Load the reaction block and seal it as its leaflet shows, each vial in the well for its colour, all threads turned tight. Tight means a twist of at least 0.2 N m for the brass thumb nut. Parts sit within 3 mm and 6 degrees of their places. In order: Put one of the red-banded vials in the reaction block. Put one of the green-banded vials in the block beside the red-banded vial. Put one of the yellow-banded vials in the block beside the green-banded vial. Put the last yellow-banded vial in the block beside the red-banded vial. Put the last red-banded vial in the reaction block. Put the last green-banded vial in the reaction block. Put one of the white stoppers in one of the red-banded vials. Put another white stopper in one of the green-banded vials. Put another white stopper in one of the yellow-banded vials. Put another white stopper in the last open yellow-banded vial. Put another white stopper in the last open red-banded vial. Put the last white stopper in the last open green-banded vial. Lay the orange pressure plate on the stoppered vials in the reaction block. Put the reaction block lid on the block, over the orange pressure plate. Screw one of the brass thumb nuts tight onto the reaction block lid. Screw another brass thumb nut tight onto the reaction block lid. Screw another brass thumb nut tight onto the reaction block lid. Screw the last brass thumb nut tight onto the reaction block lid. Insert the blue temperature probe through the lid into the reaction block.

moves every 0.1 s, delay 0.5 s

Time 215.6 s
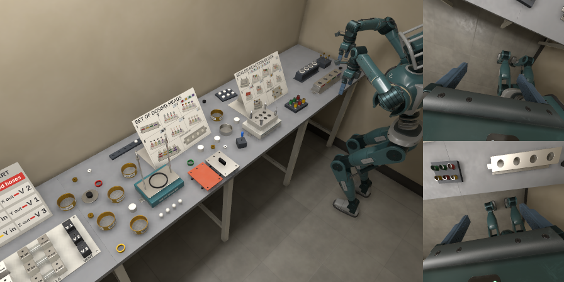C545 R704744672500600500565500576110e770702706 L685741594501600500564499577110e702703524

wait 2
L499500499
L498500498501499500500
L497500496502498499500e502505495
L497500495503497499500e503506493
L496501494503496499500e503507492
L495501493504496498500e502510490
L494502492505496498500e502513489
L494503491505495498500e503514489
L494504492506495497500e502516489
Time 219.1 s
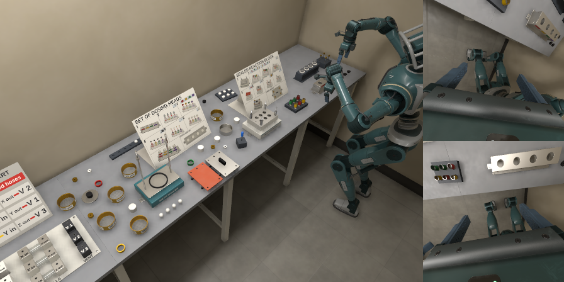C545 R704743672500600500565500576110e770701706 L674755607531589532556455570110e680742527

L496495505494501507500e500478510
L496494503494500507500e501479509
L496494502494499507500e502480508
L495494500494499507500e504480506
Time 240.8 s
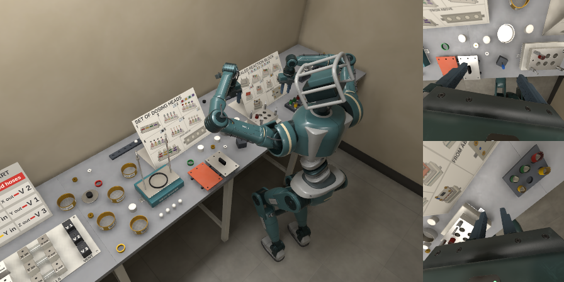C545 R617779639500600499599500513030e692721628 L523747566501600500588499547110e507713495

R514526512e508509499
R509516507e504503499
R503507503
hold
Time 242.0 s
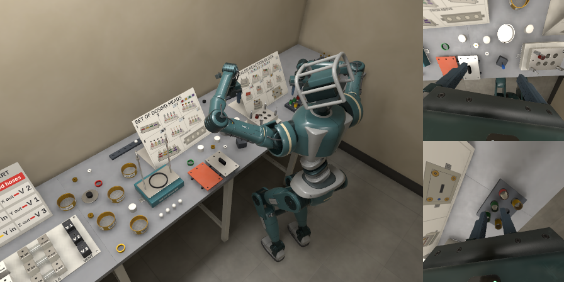C545 R640799658501600500600499497030e707731627 L523747565501600500588499547110e507713495

hold
R500500500
R500500500500500500486
hold
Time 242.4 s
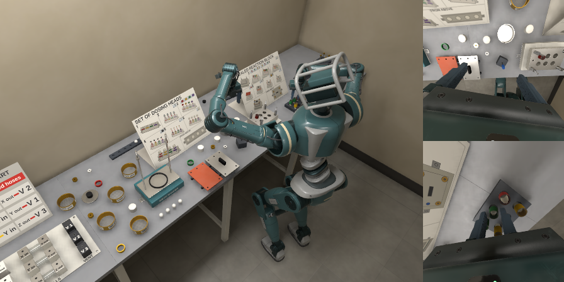C545 R641806658500600500600500497030e707734627 L523747566501600500588499547110e507713495

hold
hold
hold
R500500500500500500495
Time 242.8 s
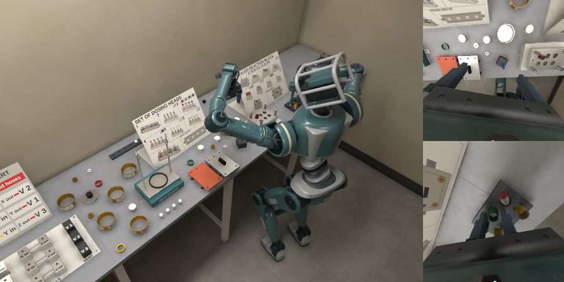C545 R641808658500600500600500497029e707735627 L523747565501600500588499547110e507713495

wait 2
R500495500
R500489500
R500485500
R500483499
R497478497
R493473494e496487499
R486467489e493483499
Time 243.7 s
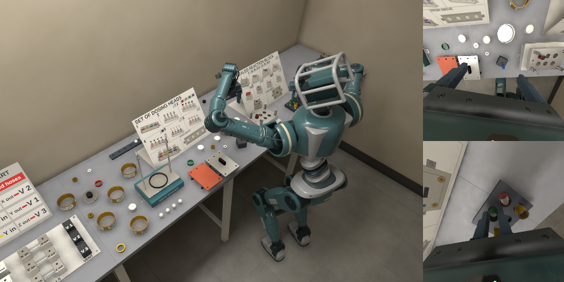C545 R641807658500600500600500497020e707735627 L523747566501600500588499547110e507713495

R481462484e489482500
R478459482e487481500
R477459481500499500500e484481500
R475462479500495500500e482482500
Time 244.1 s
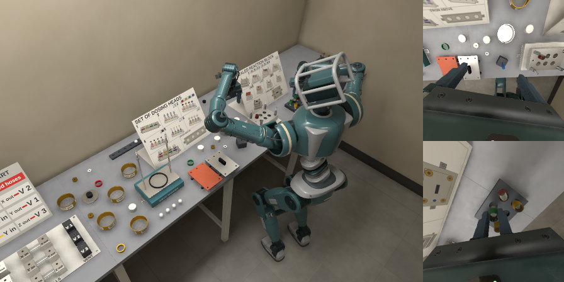C545 R640799658500600500600500497020e708732626 L523747566501600500588499547110e507713495

R472466477500489500500e478482500
R467477474499479500500e474486502
R464488470499470500500e469492504
R462496469500464500500e468495504
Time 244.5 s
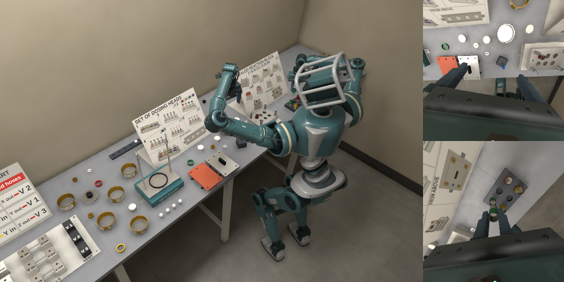C545 R633783652500600501600500497020e704724626 L523747566501600500588499547110e507713495

R462499469500461500500e466497503
R462500469500461500500e465499502
R462501469500461500500e463500501
R463501470500462500500e463501499
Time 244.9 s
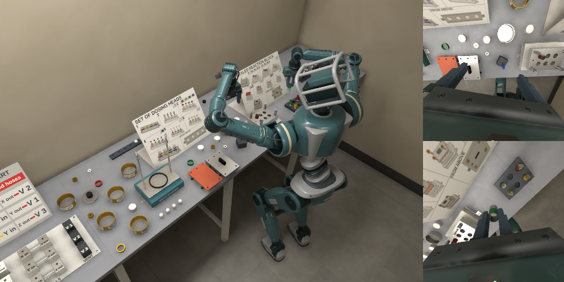C545 R620769641500600500599500515020e694717626 L523747565501600500588499547110e507713495

R462503469500463500500e461504498
R464512470500470500500e462507497
R467522473500477500500e464509496
R472531478500487501500e470513497
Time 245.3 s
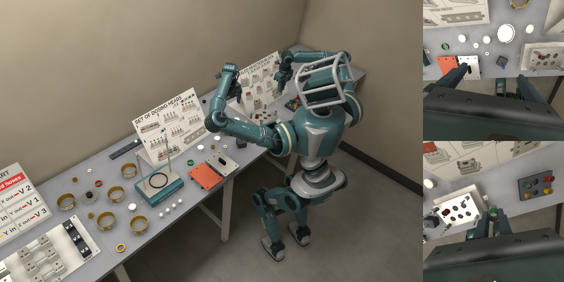C545 R604768628500600500575500566020e679715628 L523747565501600500588499547110e507713495

R478533482e476515498
R484528487e482512498
R490519492
R495509496
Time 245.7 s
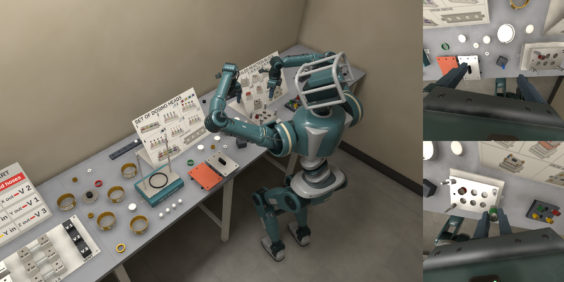C545 R588770614501600500532500595020e662717627 L523747565501600500588499547110e507713495

hold
hold
hold
R500501500
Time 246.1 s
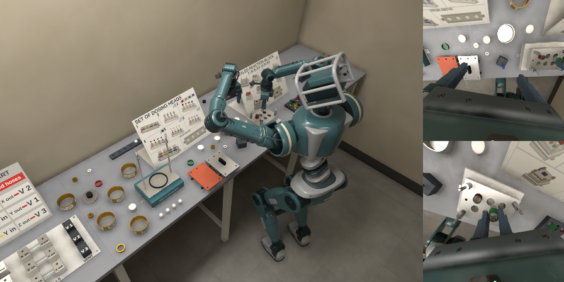C545 R578784606500600500520500598020e650723625 L523747566501600500588499547110e507713495

R500504500
R500506500500500499500
R500506500
R500505500
R500505500
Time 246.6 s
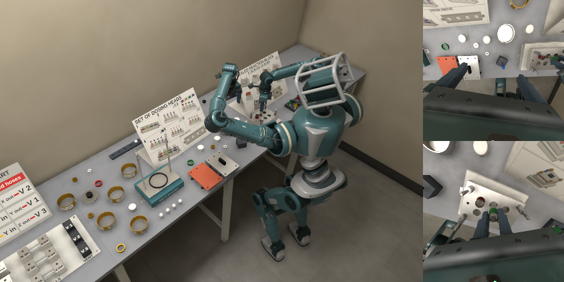C545 R576786605500600500521500598020e649724625 L523747566501600500588499547110e507713495

R500506500
R500506500
R500506500
R500506500
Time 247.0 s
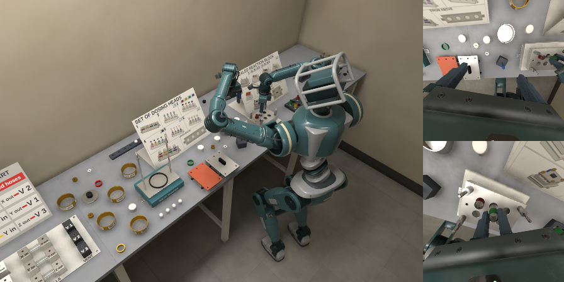C545 R576788605501600500521500598020e648725625 L523747565501600500588499547110e507713495

R500505500
R500505500
R500506500
R500506500
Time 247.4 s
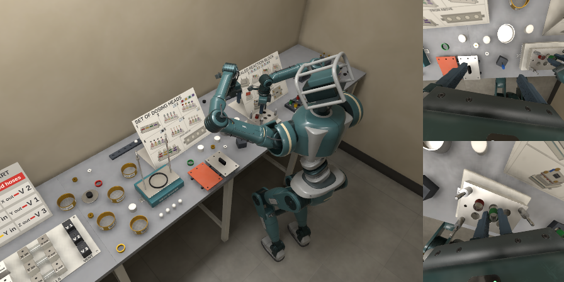C545 R576791605501600500521500598020e648726625 L523747566501600500588499547110e507713495

R500505500
R500505500
R500505500
hold
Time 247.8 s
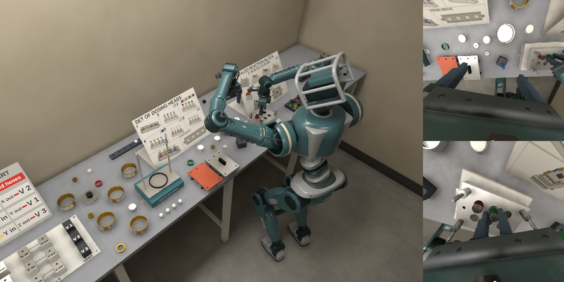C545 R576793605501600500521500598020e648727626 L523747566501600500588499547110e507713495

hold
R500500500
hold
hold
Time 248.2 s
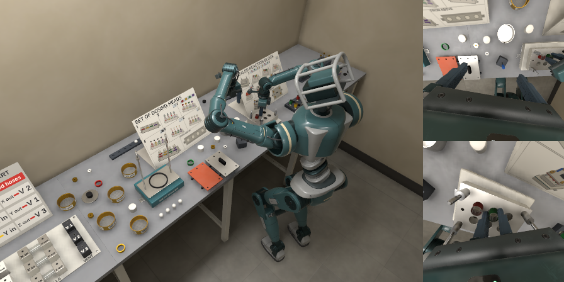C545 R576796605500600500521500598020e647729626 L523747566501600500588499547110e507713495

hold
R500500500500500500510
R500500500500500500507
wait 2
R500496500
R501485501
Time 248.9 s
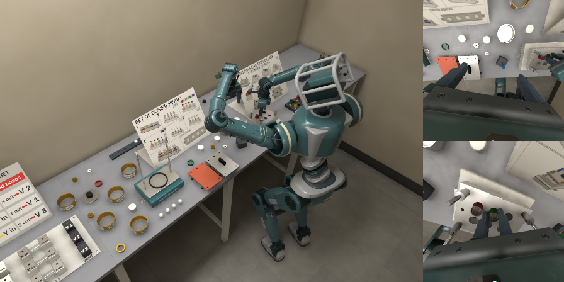C545 R576796605501600500521500598021e647729626 L523747565501600500588499547110e507713495

R504473503
R512466508
R522466514499502500503
R533475521499507500500e536488507
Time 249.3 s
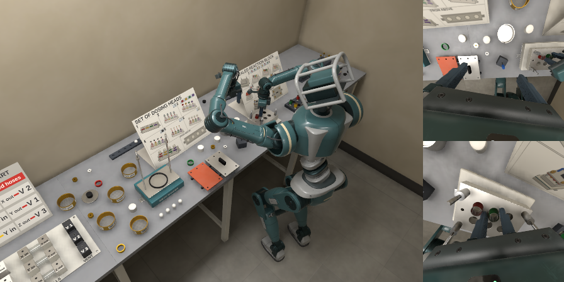C545 R576796605501600500521500598027e647729626 L523747566501600500588499547110e507713495

R540486526500512500500e543491507
R544494528500515499500e547497507
R545499528500516499500e547501505
R545500529500516500500e547502502
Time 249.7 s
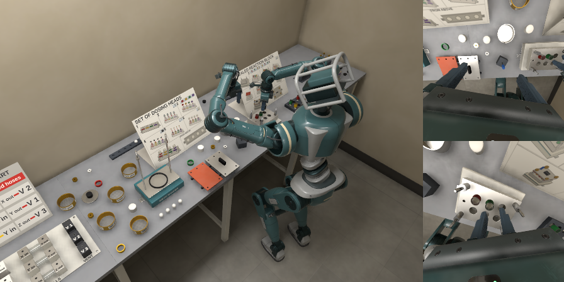C545 R580783607500600500521500598027e651724626 L523747565501600500588499547110e507713495

R544501529500516500500e546504499
R545501529500516499500e545506497
R545500529500516499500e543506494
R545500529500517500500
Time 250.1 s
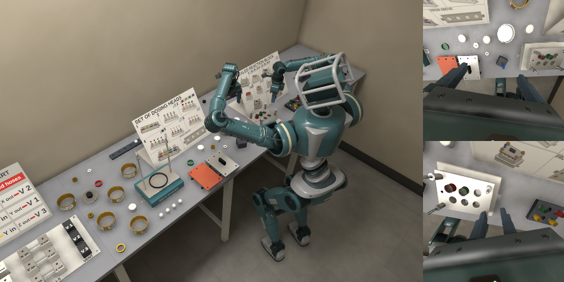C545 R598778619500600500539500592030e669721629 L523747565501600500588499547110e507713495

R545500529500517500500
R545501529500516499500
R544506528500514499500
R540515526500511500500e528511489
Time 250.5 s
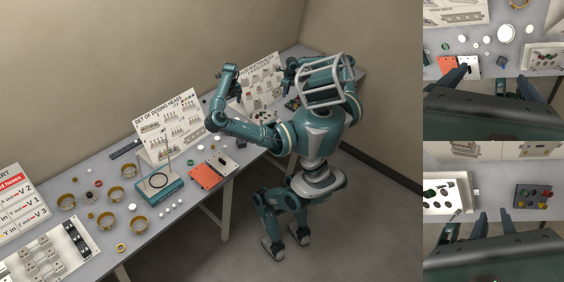C545 R617778632500600500560500580030e690723629 L523747566501600500588499547110e507713495

R537525524500508500500e524512490
R530533520501504500500
R524536515
R517528511
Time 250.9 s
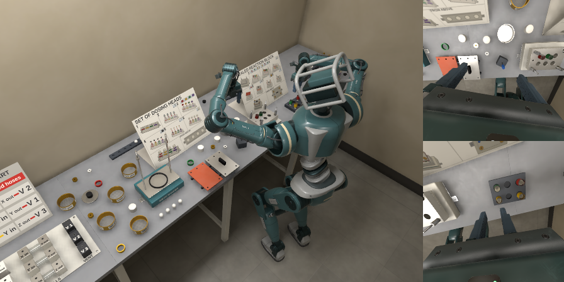C545 R637778644500600499578500563030e707727625 L523747566501600500588499547110e507713495

R510517507500500499500
R504507503
hold
hold
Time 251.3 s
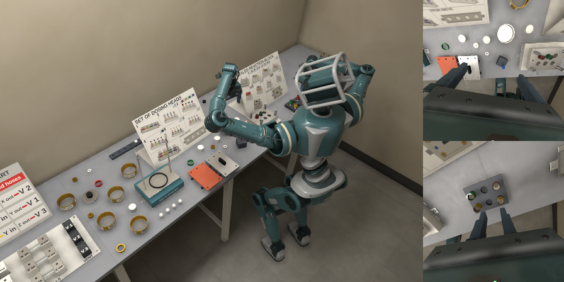C545 R652790654500600500584500555030e718733621 L523747566501600500588499547110e507713495

hold
R499509499
R499517498500500501500
R500519498
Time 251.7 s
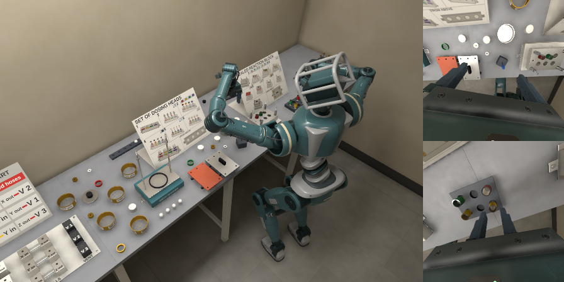C545 R655797656501600500584500555030e721736620 L523747566501600500588499547110e507713495

R500518499
R500516500
R500513500
R500507500
hold
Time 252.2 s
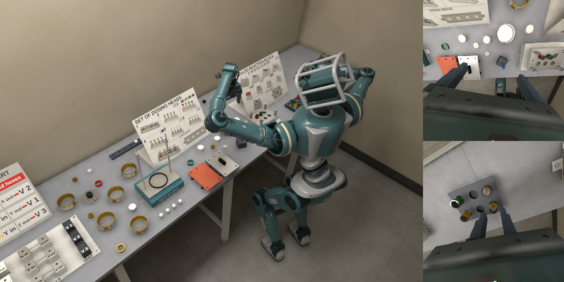C545 R655800656500600500584500555030e721738620 L523747566501600500588499547110e507713495

hold
R500500500500500500486
hold
hold
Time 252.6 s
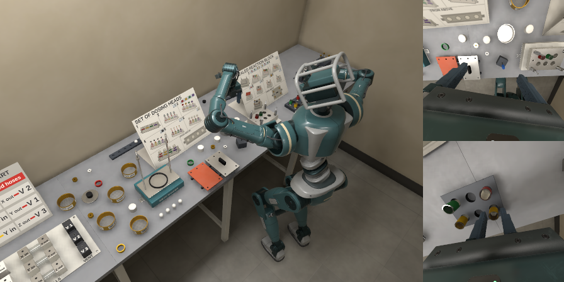C545 R655807656500600500584500555030e721740621 L523747566501600500588499547110e507713495

hold
hold
R500500500500500500494
hold
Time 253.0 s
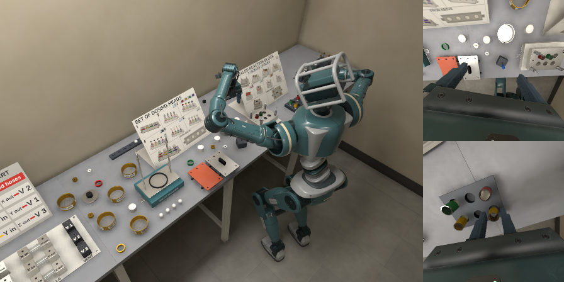C545 R655808656500600500584500555027e721740621 L523747566501600500588499547110e507713495

hold
R500495500
R500490500
R500485500
R500482500e500492499
R500476500e501490498
R499470499e501491498
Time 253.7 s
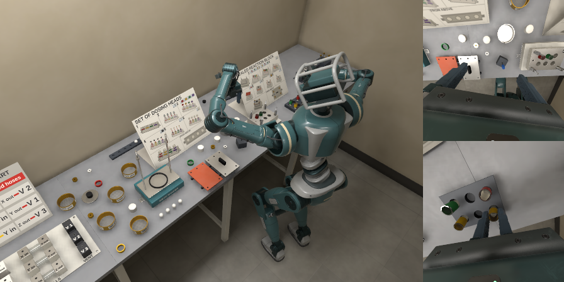C545 R655808656500600500584500555020e721740621 L523747566501600500588499547110e507713495

R499460499e498488499
R498452498
R495448497500499500500
R490451494500498500500
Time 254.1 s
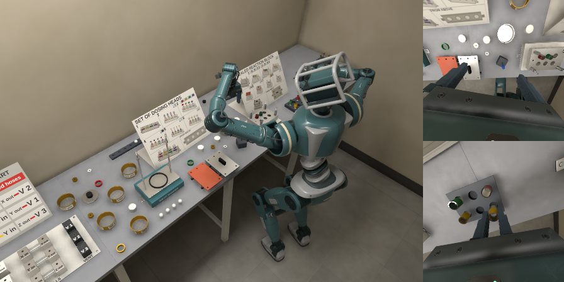C545 R655801656500600500584500555020e721738620 L523747566501600500588499547110e507713495

R478463487500494499500
R465479479500489499500e477483509
R458491474500486500500e473484510
R455497472500485500500e470487511
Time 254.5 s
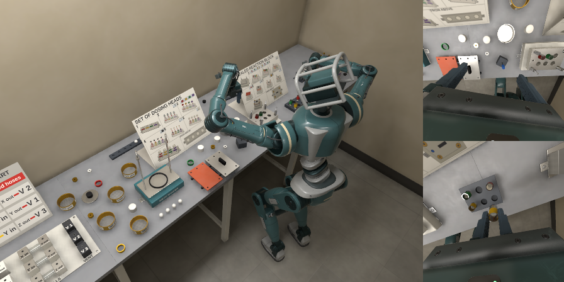C545 R654782655499600500584500555020e721733619 L523747565501600500588499547110e507713495

R455500473500486500500e467490511
R454501473500486501500e464491510
R454500472500486501500e462490508
R455500472500485500500
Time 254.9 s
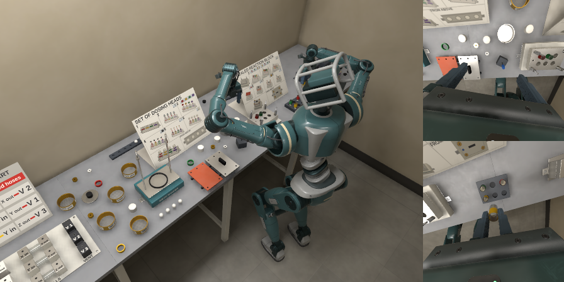C545 R643768648500600500576500565020e714726622 L523747566501600500588499547110e507713495

R455500473500485500500
R455500473499486500500
R454500472499486501500e455495500
R455501473500486501500e456495497
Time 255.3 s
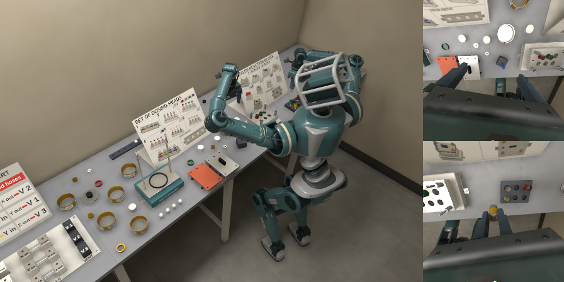C545 R623768636500600500560500580020e700721626 L523747566501600500588499547110e507713495

R456506474501486501500e455499495
R460514476500487500500e458503494
R472528484500491500500
R485539491500496501500
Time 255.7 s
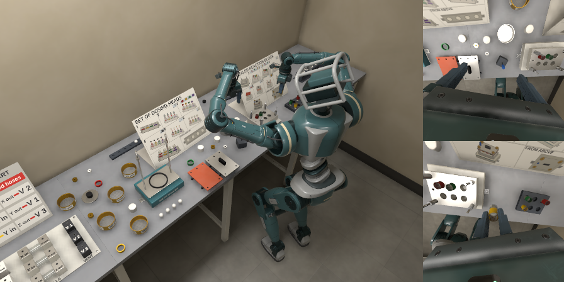C545 R603768624501600500542500591020e680718628 L523747566501600500588499547110e507713495

R495535497500499501500
R499525499
R499512499
hold
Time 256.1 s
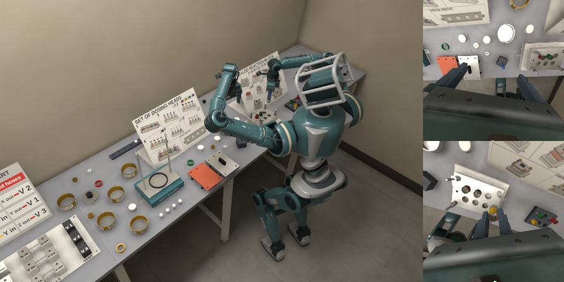C545 R585773613501600500523500597020e661717626 L523747565501600500588499547110e507713495

hold
R501500501
hold
R501503500
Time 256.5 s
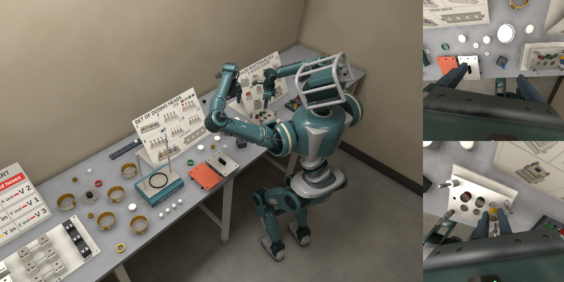C545 R583786611500600500521500598020e656724628 L523747566501600500588499547110e507713495

R501505500
R501506500
R500505500
R500505500
R500506500
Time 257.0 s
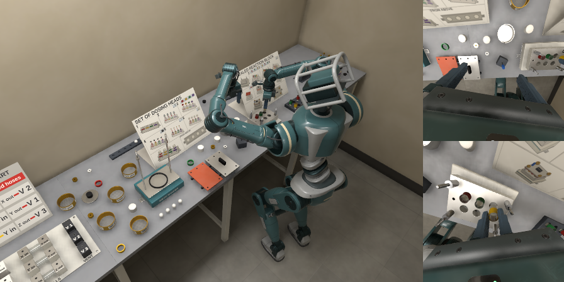C545 R583786611500600500521500598020e656724628 L523747566501600500588499547110e507713495

R500506500
R501507500
R500506501
R500505501
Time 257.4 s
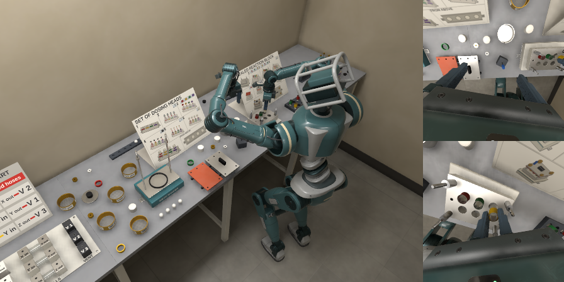C545 R583789611500600500521500598020e656725628 L523747566501600500588499547110e507713495

R501506501
R501506500
R501506500
R500506501
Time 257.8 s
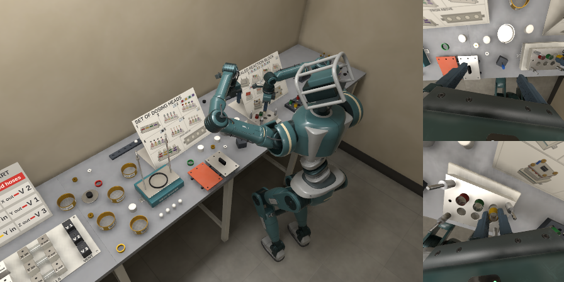C545 R583791611500600500521500598020e656727628 L523747566501600500588499547110e507713495

R500506501e498499499
R501504501
R501501500
hold
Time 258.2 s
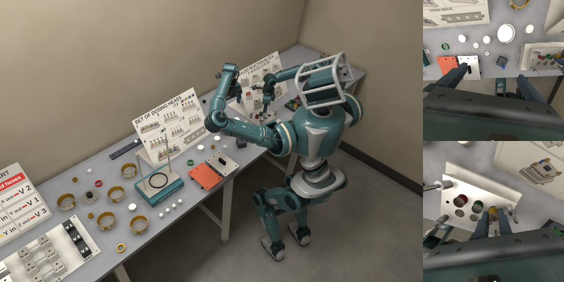C545 R583793611500600500521500598020e656728629 L523747565501600500588499547110e507713495

hold
R501501500500500499510
R501501500500500499507
hold
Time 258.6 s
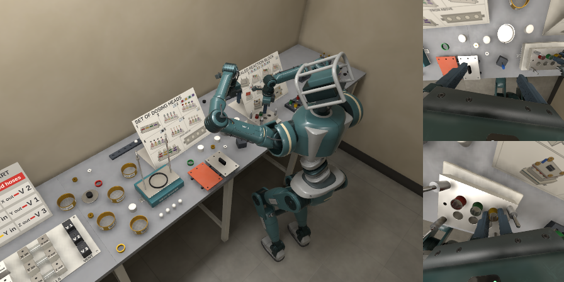C545 R583796611500600500521500598020e656728629 L523747565501600500588499547110e507713495

hold
R499497500
R499487500
R501475501
R507467503500501500503
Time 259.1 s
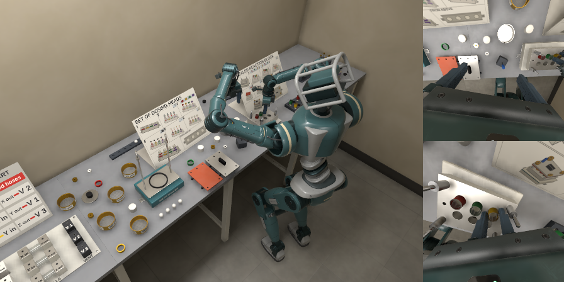C545 R583796611500600500521500598027e655728629 L523747566501600500588499547110e507713495

R515468508500503500500
R529481516500506500500e532490504
R540494523500509500500e543496506
R546499526500510500500e548500505
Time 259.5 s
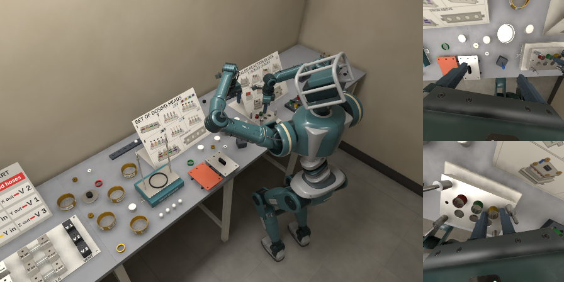C545 R583792611501600500521500598027e655727628 L523747566501600500588499547110e507713495

R546500526500510500500e548502502
R545500525500510500500
R546500525500511499500
R546500525500511499500
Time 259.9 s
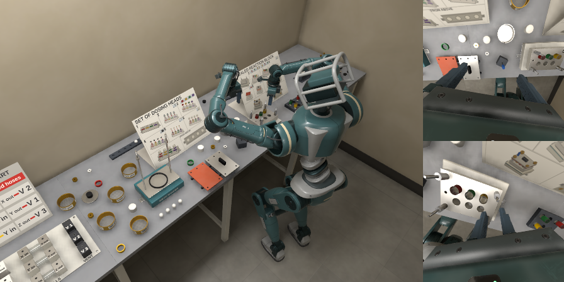C545 R592781616500600500527500596027e664722629 L523747565501600500588499547110e507713495

R546500526500510499500
R544502525500509499500e539506489
R541508524500509500500
R532522518500507500500
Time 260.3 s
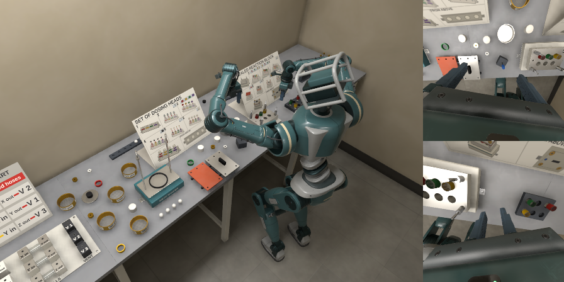C545 R612781628500600500542500591030e685723630 L523747565501600500588499547110e506713495

R521534512500505499500
R510532506
R503522502
R501511500
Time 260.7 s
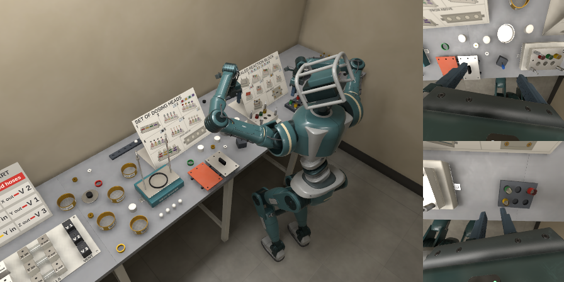C545 R632782639500600500555500583030e704727627 L523747566501600500588499547110e507713495

hold
hold
R499501500
R498509500500500501500
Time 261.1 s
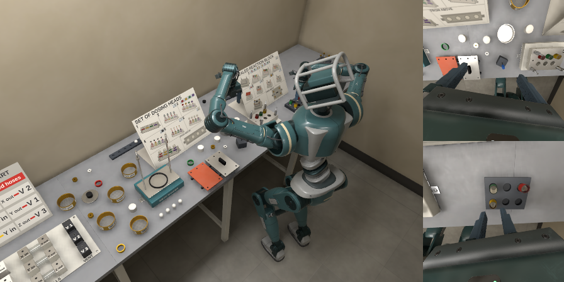C545 R640794644501600500560500580030e712733625 L523747566501600500588499547110e507713495

R498517500
R499520499e497504502
R500519500e499502501
R500516500
R500514500
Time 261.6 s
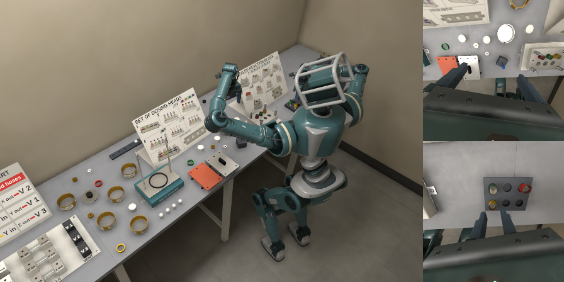C545 R640796643501600500560499580030e712734625 L523747565501600500588499547110e507713495

R500508500
hold
R500500500
R500500500500500500486
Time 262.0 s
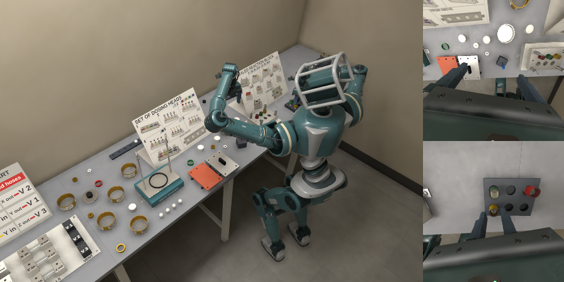C545 R639804643500600500560500580030e711736625 L523747566501600500588499547110e507713495

hold
hold
hold
hold
R500500500500500500495
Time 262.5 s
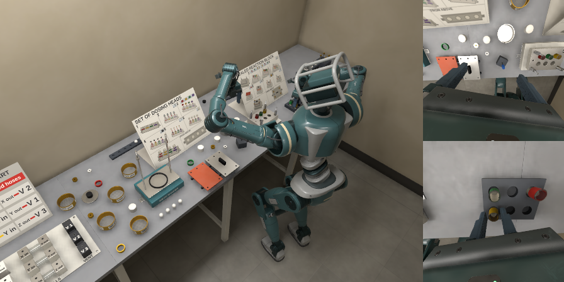C545 R639808643500600500560500580030e711737626 L523747565501600500588499547110e507713495

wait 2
R500495500
R500490500
R500485500
R499482499
R497477497
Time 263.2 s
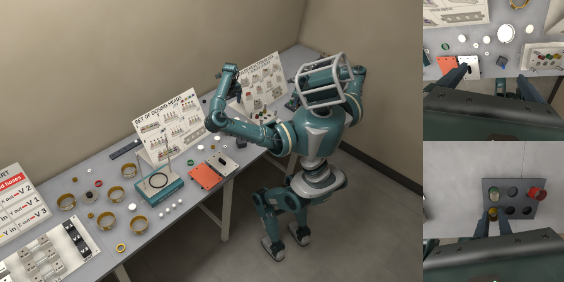C545 R639808643500600500560500580020e711737626 L523747566501600500588499547110e507713495

R493473494
R486466489
R480461484e485481503
R477457481e481478503
